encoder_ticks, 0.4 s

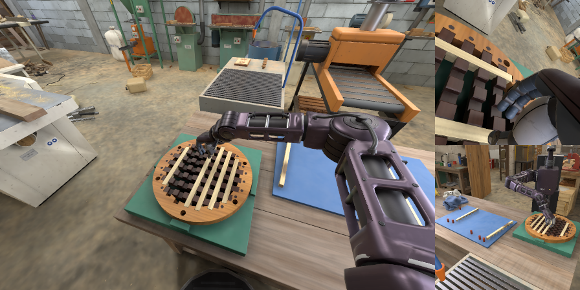R joints 93 24 -103 96 74 -44 30, 527 52 96, 1 0 -100, 64 77 1, 23, tips 13 21 105, 20 57 105, 6 57 105, -8 35 53, -19 34 47. Torso joints 585. Base. Camera 133 0 530, 71 1 -70, 2 -100 0
3108,2324,878,3138,2886,1546,2386,23,13,21,105,20,57,105,6,57,105,-8,35,53,-19,34,47,585,0,0,2048

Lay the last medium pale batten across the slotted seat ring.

3117,2501,872,3248,2734,1447,2652,23,13,21,105,20,57,105,6,56,106,-8,34,56,-18,33,50,584,0,0,2048
